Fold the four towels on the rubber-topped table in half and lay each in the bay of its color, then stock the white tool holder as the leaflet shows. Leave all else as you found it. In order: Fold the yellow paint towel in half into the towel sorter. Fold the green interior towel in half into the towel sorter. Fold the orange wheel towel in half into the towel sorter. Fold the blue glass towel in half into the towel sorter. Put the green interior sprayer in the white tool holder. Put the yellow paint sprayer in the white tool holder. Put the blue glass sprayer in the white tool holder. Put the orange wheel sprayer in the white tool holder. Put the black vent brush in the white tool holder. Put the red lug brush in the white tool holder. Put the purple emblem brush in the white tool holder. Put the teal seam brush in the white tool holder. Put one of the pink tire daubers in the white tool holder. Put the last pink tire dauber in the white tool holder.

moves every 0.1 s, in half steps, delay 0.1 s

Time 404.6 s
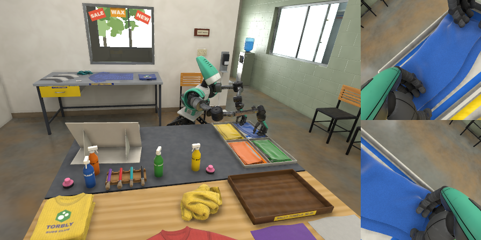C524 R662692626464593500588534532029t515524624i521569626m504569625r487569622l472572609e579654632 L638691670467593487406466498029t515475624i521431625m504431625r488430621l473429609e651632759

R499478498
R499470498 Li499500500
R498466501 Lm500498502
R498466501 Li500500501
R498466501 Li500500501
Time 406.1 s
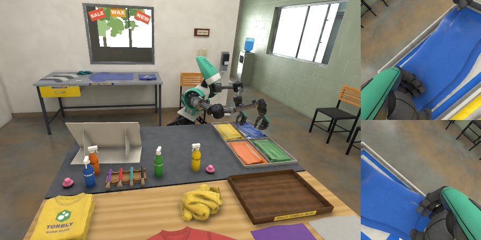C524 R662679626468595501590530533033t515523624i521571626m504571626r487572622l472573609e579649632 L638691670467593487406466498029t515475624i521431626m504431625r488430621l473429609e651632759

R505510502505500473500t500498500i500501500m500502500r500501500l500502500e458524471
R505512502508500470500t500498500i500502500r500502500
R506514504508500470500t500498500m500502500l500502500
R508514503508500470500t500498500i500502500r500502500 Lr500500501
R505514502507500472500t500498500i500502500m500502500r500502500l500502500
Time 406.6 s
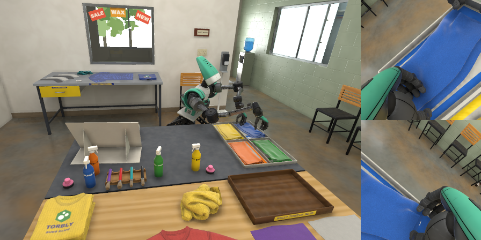C524 R664682627493600506594504533038t515521624i521573626m504574626r487574622l472576609e568656626 L638691670467593487406466498030t515475624i521431626m504431625r487430621l473429609e651632759

R503516503504500476500t500498500 Li499500499
R503516503505500482500t501498500i500502500m500502500r501502500l500502500 Lm500497500
R503514501504500489500
R502514499502500495500r500501500
R500516500t500499500 Li500500501m500498501r500500499
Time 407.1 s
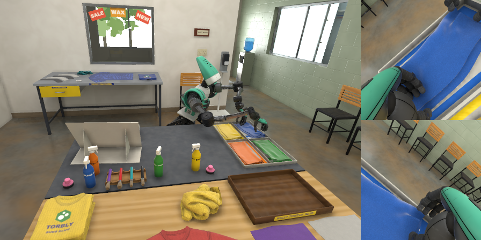C524 R666686628511599509594487533043t515518624i521576626m504576626r488577622l472578610e560663623 L638691670467593487406466498030t515475624i521431625m504430625r488430622l473429609e651632759

R500518500
R500518500
R500518500
R500516500
R500516500 Li501499500
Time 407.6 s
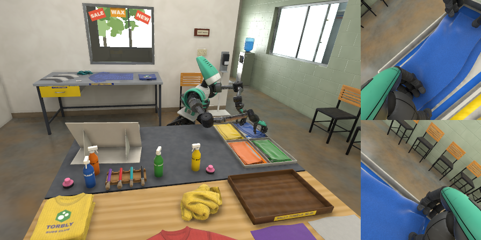C524 R666691627511599509593487533044t515517624i521576626m504576626r487577622l472579610e559665624 L638691670467593487406466498029t515475624i521431625m504431625r488430621l473429609e651632759

R500516500 Lr500500501
R500514500
R500512500
R500508500 Lm500498502
R500508500
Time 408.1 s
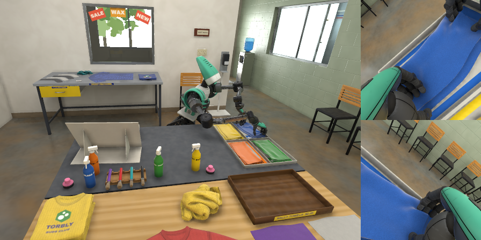C524 R666694627511599509593487533044t515517624i521576626m504576626r487577622l472579610e559666624 L638691670467593487406466498030t515475624i521431625m504430625r488430622l473429609e651632759

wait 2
Rt500499501i500501500m500501500r500501500l500501500 Li499500500r500500499
Rt499497501i500502500m500502500r500502500l500502500 Lm500498500
R498506501
R496508500t500496500l500502500
R495508498t500495500i500501500m500501500r500501500 Lr500500501
R495508498501498502500r500501500 Lm499498501
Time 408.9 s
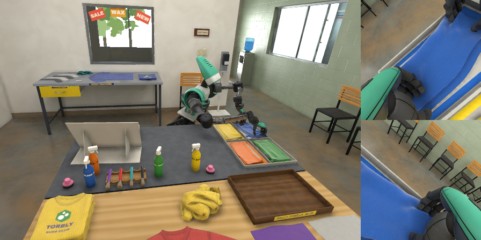C524 R666694628511599509594487533045t515518624i521578626m504578626r487579622l472581610e558666624 L638691670467593487406466498029t515475624i521431625m504431625r488430621l473429609e651632759

R495506498t500492500i500501500m500501500r500502500l500501500
R495506498499500503500i500501500m500501500
R492506497t501491500i500502500m500502500r500502500l500502500 Li501500500
R492506497t501491500 Lr500499500
R492506497501500502500t501491500i500502500m500502500
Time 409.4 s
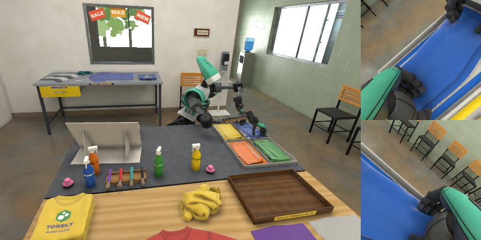C524 R664694627509599508594488533051t515514624i521580626m504580626r487581622l472583610e558666624 L638691670467593487406466498029t515475624i521431625m504431625r488431622l473429609e651632759

R493506499t500491500i500502500m500502500r500502500l501502500 Lm500498500
R493506499
R492508497499500503500t500493500i500502500m500502500r500502500
R492508497l500501500 Lm500498501
R492506497i500502500m500502500r500502500l500501500
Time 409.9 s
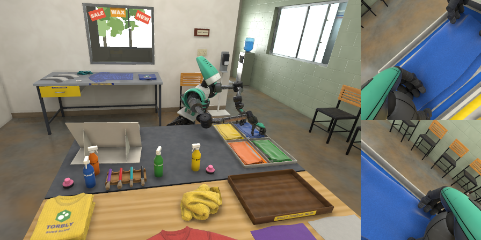C524 R663694627508599508594490534059t515509624i521583626m504583626r487583622l473585610e557666623 L638691670467593487406466498030t515475624i521431625m504431625r488430622l473429609e651632759

R492506497501500502500 Li499500501r500499499
R492506497t501494500i500502500m500502500r500502500l500501500
R492506497t501495500
R493506499501500502500t501494500i500502500l500502500 Lr500500501
Rt500495500m500501500r500501500 Li500499499
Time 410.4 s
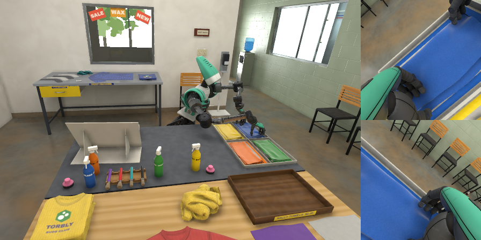C524 R661694627507599508594491534063t515507624i521585626m504585626r487586622l473587610e556666623 L638691670467593487406466498029t515475624i521431626m504430625r488430621l473429609e651632759

R497506499t500495500i500502500m500502500r500502500l500501500
hold
R497506497
hold
R497506499t500503500i500499500m500499500r500495500l500497500
Rt500510500i500496500m500497500l500495500 Li501500500
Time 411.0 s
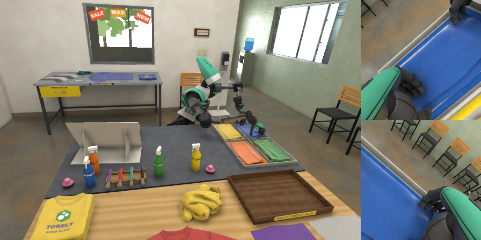C524 R661694626506599508594492534066t515505624i521586626m504587626r487587622l472589609e555666623 L638691670467593487406466498030t515475624i521431625m504431625r488430622l473429609e651632759

Rt500516499i500493499m500495499r500495500
R500506500500500500500t500513499r500496500l500497500
Ri500496500m500495500r500494500l500495500
Rt500503500i500497500m500495500r500493500l500493500
Rt500501500m500495500r500494500l500494500 Li500499501
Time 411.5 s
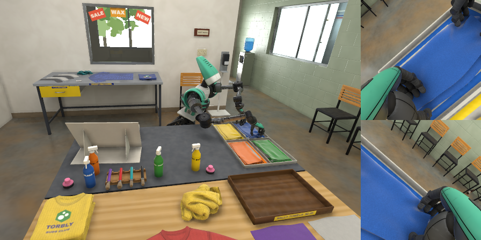C524 R660694626506600508594492533047t515518624i521579625m504581625r487579622l473582610e555666623 L638691670467593487406466498030t515475624i522431625m504430625r488430622l473429609e651632759

Ri500498500r500496500l500496500
Rm500498500r500497500l500497500 Li499500500
Lm501499501
Rm500498500r500498500l500498500
Rt500499500m500499500r501500500l500499500 Li500499500r500501499
Rt500495501i500504501m500504501r500506500l500504501 Lm500499501
Ri500504500m500505500r500509500l500508500
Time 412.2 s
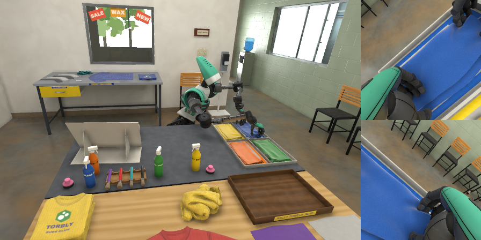C524 R660694626506600508594492534043t515518624i521576625m504576625r487572622l472573609e555666623 L638691670467593487406466498029t515475624i521431625m505431625r488430621l473429609e651632759

R503504501t500489501i500510500m500511500r500514500l500515499 Lr500499501
Rt500494501i500503500m500503500r500505500l500506499
R503506501t500489500i500506500m500506500r500507500l500507499 Lm499498500
R504506500501500502500t500492500i500501500m500501500r500502500l500502500
R504508500t500487499i500505500m500505500r500506500l501503500
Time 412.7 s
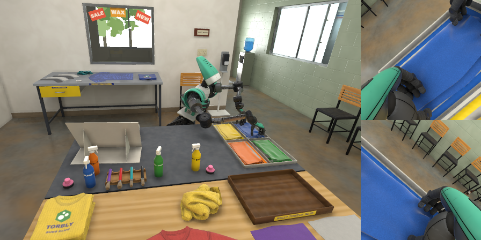C524 R661694627506600508594492534057t515512625i521584626m504584625r487585622l472587609e556666623 L638691670467593487406466498029t515475624i521431625m504431626r488430622l473429609e651632759

R504508500499500503500t500490499i500503500m500503500r500502500l501501500
Rt500489499i500504500m500504500r500503500l500503499
R504506498t500490499i500504499m500503500r500503500l500503499 Li501499501
R504506500i500504499
R504506500501500502500t500493499i500504499m500502500l500502499
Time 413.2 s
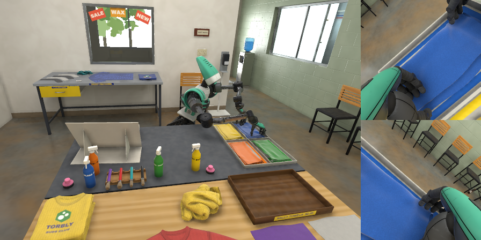C524 R662694627504600508594494534072t515502624i521589626m504590625r487590622l472592608e558665624 L638691670467593487406466498030t515475624i521430626m504431625r488430622l473429609e651632759

R504506500i500502500
R504506500r500501500
R504504500t499498500 Lr500500499
R504504498500500500500m500501500r500502500l499504499 Li500500499
R504506498t499500501 Lm500498501
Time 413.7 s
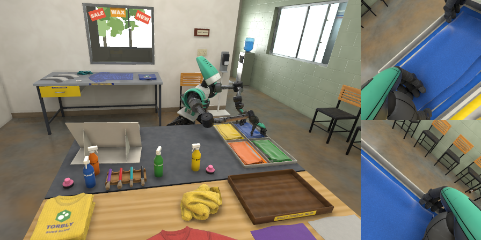C524 R664695627503600508594495534081t516496623i521593625m504592625r487592622l473591609e560665624 L638691670467593487406466498030t515475624i521430626m504431625r488430622l473429609e651632759

Ri500501500m500502500l499504499
R502504499500500500500t498502501 Li499500500r500500501
Rt498503500
R500506500500500500500t498504500l500501500
Rt497505500
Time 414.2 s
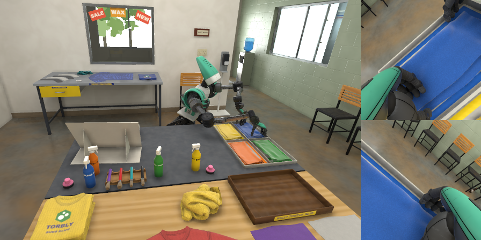C524 R664695627502600508594495534083t516495624i521594625m503594625r487594622l472594607e561665624 L638691670467593487406466498030t515475624i521431625m504431625r488430622l473429609e651632759

Rt497506501
R502504499
Rt498506501
Rt498506501
Rt498506501
Li501500501r500499500
R500500500t499506500 L500498500500500500500
R500486500e499494507 L500484500e499510503
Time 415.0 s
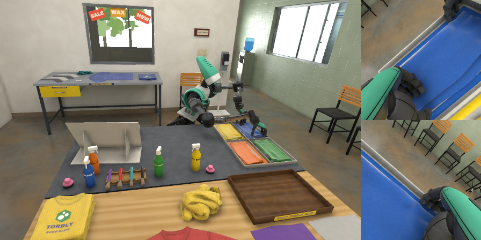C524 R664695627502600507594496533080t514499625i521594625m503594625r487594622l472595607e561665624 L638691670467593487406466498030t515475624i521431625m504431625r488430622l473429609e651632759

R500466500500500496500e501484517 L500466500499500498500e495514504
R501448502e503472525 L498452501i500500499m500500499e489506505
R496444502t501497500e508466527 L496446502m500501499r500501500e486500502
R496446502t501496500e509462524 L498448501e483496501
R500456500e506460522 L500456500m500501500e483488501
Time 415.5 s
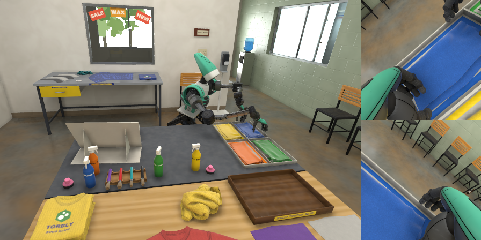C524 R664684627504600507594494534075t514503624i521594625m503594625r487594622l472595607e562660629 L638681670468594487405467499030t515475624i521431625m504430625r488430622l473429609e649633760

R502464499e505460520 L500464500e483484501
R500464500e505460520 L500464500e482486499
R498464501e506460522 L500462500e482488499
R500462500e506460523 L500460500e479488498
R500466500499500503500e509460524 L500464500e477494498
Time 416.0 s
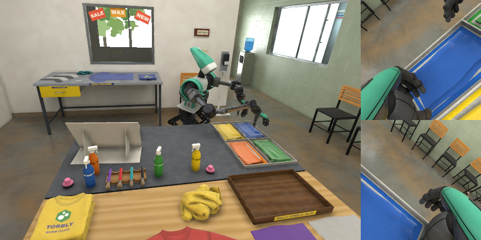C524 R664673627504600507594494534078t515500624i521594625m503594625r487594622l472595607e564649634 L638670670467594487406467499030t515475624i521431625m504431625r488431622l473429609e644629760

R500474500e509462524 L500474500e476500496
Re506478522 L502490499501500502500e478514495
R503500501 Le485520496
hold
hold
